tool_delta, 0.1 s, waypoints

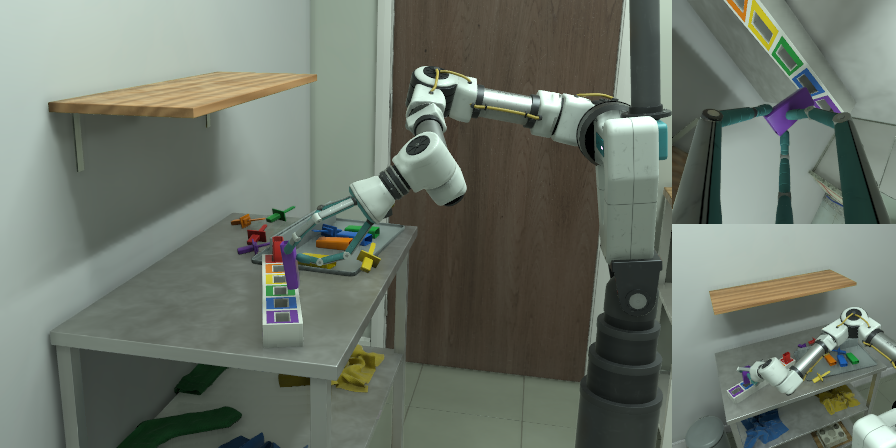R -70 422 1319, -81 59 -4, 25 28 -93, 31, tips 0 -27 199, 9 5 195, -24 15 199. Base. Camera 567, 0 27 96, 100 -1 0

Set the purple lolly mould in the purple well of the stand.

R487567519498486485485t500513497i500500500m513483495 B500500500
